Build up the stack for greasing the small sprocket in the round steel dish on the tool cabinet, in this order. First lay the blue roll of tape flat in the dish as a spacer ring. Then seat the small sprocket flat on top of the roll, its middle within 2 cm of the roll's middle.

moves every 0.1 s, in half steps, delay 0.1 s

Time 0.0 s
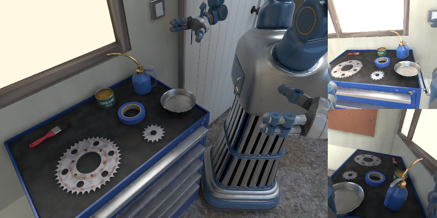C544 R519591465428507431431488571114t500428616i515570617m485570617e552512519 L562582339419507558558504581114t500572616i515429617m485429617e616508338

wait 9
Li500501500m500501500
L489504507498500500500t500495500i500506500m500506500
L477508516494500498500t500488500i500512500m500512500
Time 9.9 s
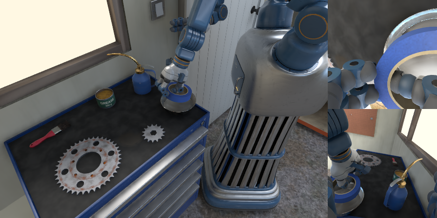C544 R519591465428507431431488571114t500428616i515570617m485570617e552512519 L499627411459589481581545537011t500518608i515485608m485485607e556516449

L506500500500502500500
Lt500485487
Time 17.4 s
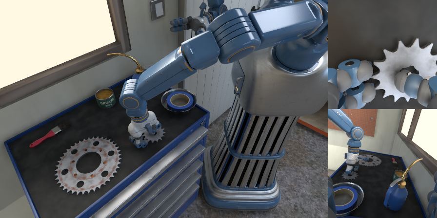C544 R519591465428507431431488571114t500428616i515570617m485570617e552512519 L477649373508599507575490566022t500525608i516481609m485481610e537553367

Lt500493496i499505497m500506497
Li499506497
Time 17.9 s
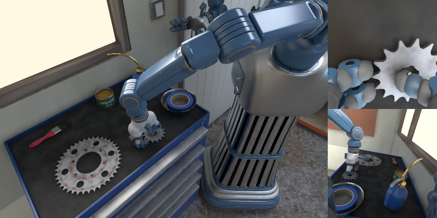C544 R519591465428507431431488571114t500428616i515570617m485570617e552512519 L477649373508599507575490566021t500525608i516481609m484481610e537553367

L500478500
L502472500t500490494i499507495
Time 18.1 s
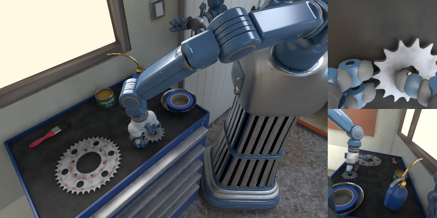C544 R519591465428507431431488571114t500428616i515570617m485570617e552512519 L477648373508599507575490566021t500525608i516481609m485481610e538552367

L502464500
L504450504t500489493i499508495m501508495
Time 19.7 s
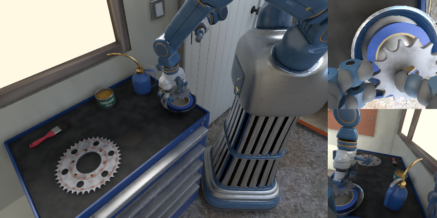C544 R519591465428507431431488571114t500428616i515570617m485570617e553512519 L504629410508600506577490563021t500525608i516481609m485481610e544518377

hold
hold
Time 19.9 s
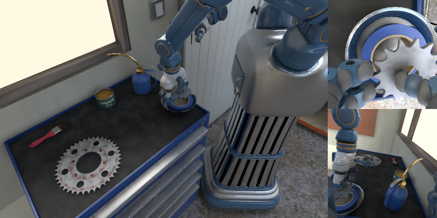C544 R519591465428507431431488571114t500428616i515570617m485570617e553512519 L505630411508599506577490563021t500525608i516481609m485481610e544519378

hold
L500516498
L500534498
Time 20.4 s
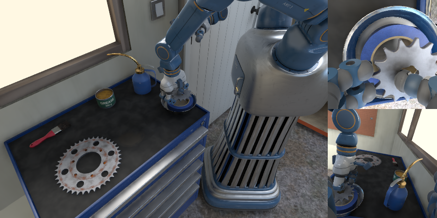C544 R519591465428507431431488571114t500428616i515570617m485570617e553512519 L505633411508599506577490563021t500525608i516481609m485481610e542521378

L500522500
L502516500t500483488i497513491
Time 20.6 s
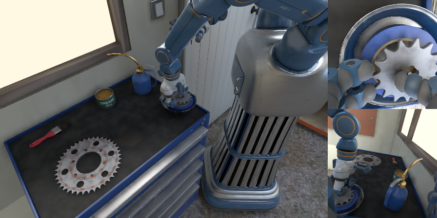C544 R519591465428507431431488571114t500428616i515570617m485570617e553512519 L505637411508599506577489563021t500525608i516481609m485481610e541524378

hold
hold
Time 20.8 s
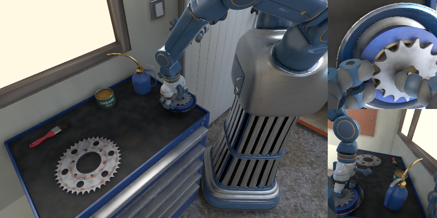C544 R519591465428507431431488571114t500428616i515570617m485570617e553512519 L505639411508599506577490563021t500525608i516481610m485481610e540525379

hold
Lt500491494i498507495m501507496
Lt500500499i500501500m500501500
Lt500501500i500499500m500499500
Lt500502500i500498500m500498500
Lt500503500i500497500m500497500
Lt500504500i500496500m500496500
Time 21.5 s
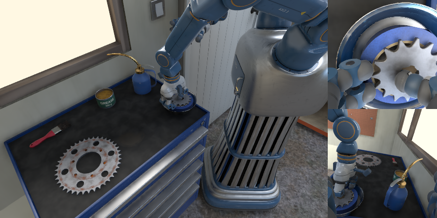C544 R519591465428507431431488571114t500428616i515570617m485570617e553512519 L505639411508599506577490563022t500526608i516481610m485481610e540525379

Lt500505500i500496500m500496500
Lt500502500i500495500m500495500
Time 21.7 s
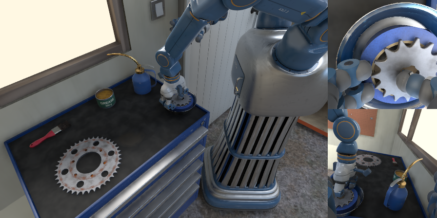C544 R519591465428507431431488571114t500428616i515570617m485570617e553512519 L505639411508599506577489563026t500528608i516479610m485479610e540525379

Lt500499500
hold
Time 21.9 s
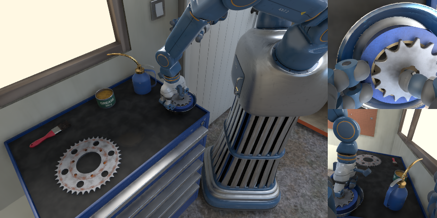C544 R519591465428507431431488571114t500428616i515570617m485570617e553512519 L505639411508599506577490563030t500530608i516477609m485477610e540525379

L500498500
L500496500m500498500
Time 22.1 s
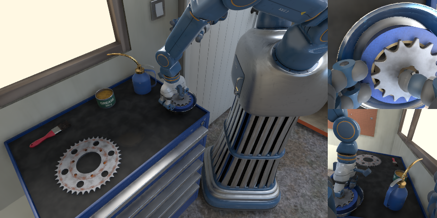C544 R519591465428507431431488571114t500428616i515570617m485570617e553512519 L505639411508599506577490563031t500529608i516475609m485476609e540525379

L500494498
hold
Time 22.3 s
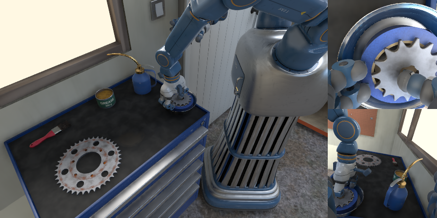C544 R519591465428507431431488571114t500428616i515570617m485570617e553512519 L505639411508599506577490563031t500528608i516474610m485475610e540525379

L502490500
L502482502i499500500
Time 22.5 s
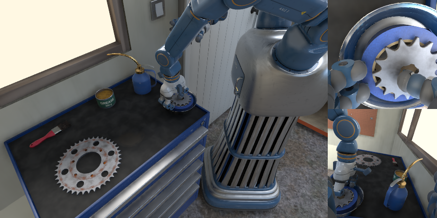C544 R519591465428507431431488571114t500428616i515570617m485570617e553512519 L505638411508599506577490563031t500528608i516474610m485474610e540525378

L502470500500500504500
L502458500501500510500
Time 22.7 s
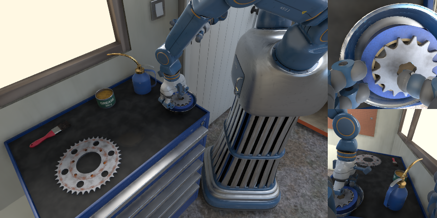C544 R519591465428507431431488571114t500428616i515570617m485570617e553512519 L505636411508599506577490563031t500528608i516474610m485474610e541523378

L504450500501500516500t500505500i500494500m500495500e532444505
L508448499500500524500t500511501i500489501m500489501e539432513
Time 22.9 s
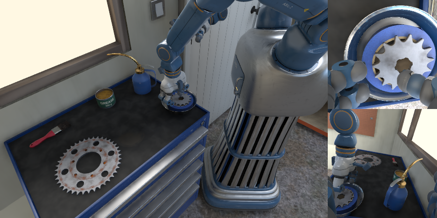C544 R519591465428507431431488571114t500428616i515570617m485570617e553512519 L505632411505600507577492563031t500528608i515474610m485474610e544519378

L514448499501500532500t500516505i500484505m500484505e547426520
L520448500503500534500t500517507i500482507m500482507e552424532
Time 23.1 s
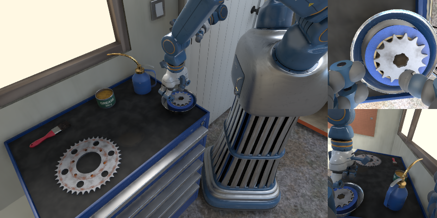C544 R519591465428507431431488571114t500428616i515570617m485570617e553512519 L506626411496600506578499563038t500531608i515471610m485470610e548512379

L520458500502500528500t500513506i500486506m500486506e545436540
L516472499501500518500t500509504i500491504e531458537
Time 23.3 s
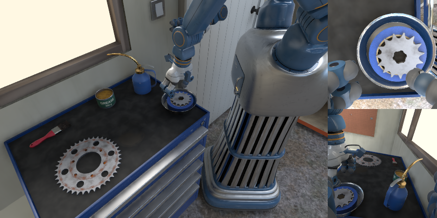C544 R519591465428507431431488571114t500428616i515570617m485570617e552512519 L508621411483598508577509563058t500541612i515461614m485461614e553503382

L512482499501500512500e522472530
L514494503502502506500e512478549
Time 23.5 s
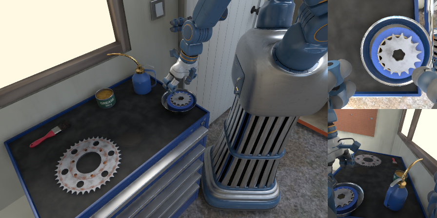C544 R519591465428507431431488571114t500428616i515570617m485570617e552512519 L509617411475597508576515563071t500548615i515454617m485454617e557498387

L520504506502502504500i500499500e504480595
L514492501501500510500e513478630
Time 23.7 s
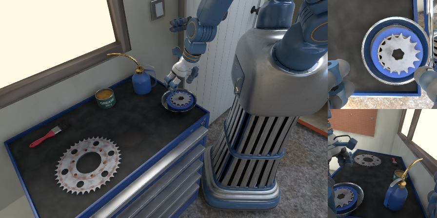C544 R519591465428507431431488571114t500428616i515570617m485570617e553512519 L511617411473596509576516563075t500550616i515452618m485453617e559496391

L512468499501498516500e535478637
L520454498500498524500
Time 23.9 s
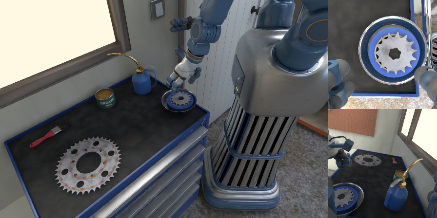C544 R519591465428507431431488571114t500428616i515570617m485570617e552512519 L513616411469595510576518563075t500550616i515452618m485452617e560494405

L523454494500500530500
L519462492500500526500
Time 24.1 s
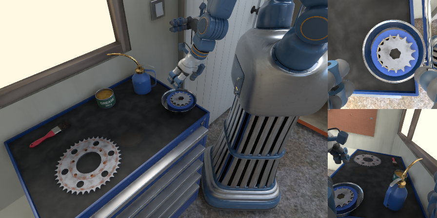C544 R519591465428507431431488571114t500428616i515570617m485570617e553512519 L515612411462592510574524563075t500550616i515452617m485452617e565491419

L514476495501500516500
L506490498499500508500
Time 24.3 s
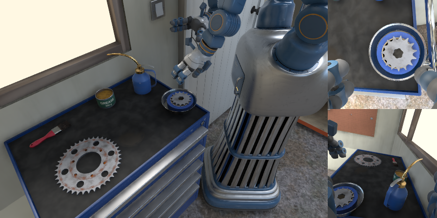C544 R519591465428507431431488571114t500428616i515570617m485570617e553512519 L517607410452587510571531563075t500550616i515452617m485452617e569490426

hold
hold
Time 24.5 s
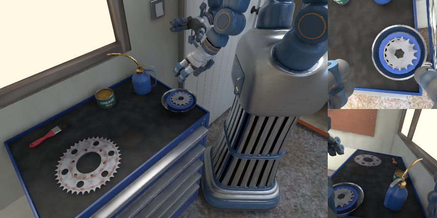C544 R519591465428507431431488571114t500428616i515570617m485570617e553512519 L518606410449586510570534563075t500550616i515452617m485452617e571490428

hold
hold
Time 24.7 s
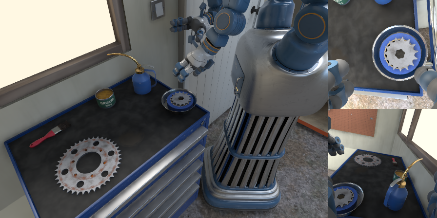C544 R519591465428507431431488571114t500428616i515570617m485570617e553512519 L518606410449586510570534563075t500550616i515452617m485452617e571490428

hold
hold
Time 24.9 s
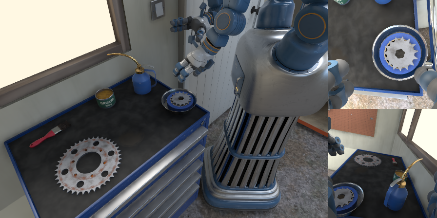C544 R519591465428507431431488571114t500428616i515570617m485570617e553512519 L518606410449586510570534563075t500550616i515452617m485452617e571490428

hold
hold
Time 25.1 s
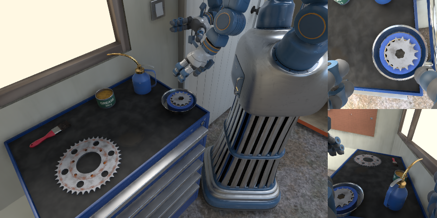C544 R519591465428507431431488571114t500428616i515570617m485570617e553512519 L518606410449586510570534563075t500550616i515452617m485452617e571490428

hold
hold
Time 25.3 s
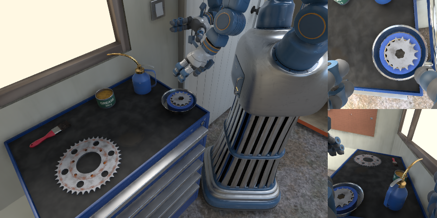C544 R519591465428507431431488571114t500428616i515570617m485570617e553512519 L518606410449586510570534563075t500550616i515452617m485452617e571490428

done
